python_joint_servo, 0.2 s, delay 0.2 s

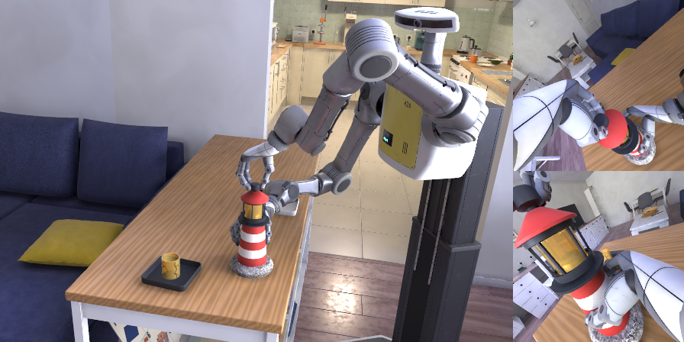R joints 7 19 -21 101 -145 33 -124, 575 -4 99, 22 85 -47, 97 -25 0, 72, tips 11 5 134, 25 92 136, 7 94 136, -11 94 131. L joints 117 42 -130 124 33 -33 111, 573 -1 281, 0 1 -100, -85 53 1, 22, tips 15 -31 134, 24 -70 135, 6 -69 135, -11 -64 132. Torso joints 851. Base. Camera 935 1278 829, -25 -90 -36, -97 26 4
right.servo_j([0.120, 0.323, -0.372, 1.762, -2.528, 0.578, -2.168])
right.gripper.move(0.072)
right.move_thumb(0.011, 0.005, 0.134)
right.move_index(0.025, 0.092, 0.136)
right.move_middle(0.007, 0.094, 0.136)
right.move_ring(-0.011, 0.094, 0.131)
left.servo_j([2.050, 0.727, -2.261, 2.162, 0.573, -0.574, 1.944])
left.gripper.move(0.022)
left.move_thumb(0.015, -0.031, 0.134)
left.move_index(0.024, -0.070, 0.135)
left.move_middle(0.006, -0.069, 0.135)
left.move_ring(-0.011, -0.064, 0.132)
torso.move(0.851)
base.move(0.000, 0.000, 0.000)

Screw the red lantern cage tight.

right.servo_j([0.119, 0.319, -0.370, 1.764, -2.532, 0.579, -2.167])
right.gripper.move(0.057)
right.move_thumb(0.012, 0.041, 0.130)
right.move_index(0.023, 0.072, 0.134)
right.move_middle(0.007, 0.083, 0.135)
right.move_ring(-0.010, 0.088, 0.130)
left.servo_j([2.025, 0.733, -2.370, 1.858, 0.310, 0.261, 1.415])
left.gripper.move(0.007)
left.move_thumb(0.018, -0.062, 0.122)
left.move_index(0.022, -0.050, 0.128)
left.move_middle(0.006, -0.061, 0.132)
torso.move(0.850)
base.move(0.000, 0.000, 0.001)
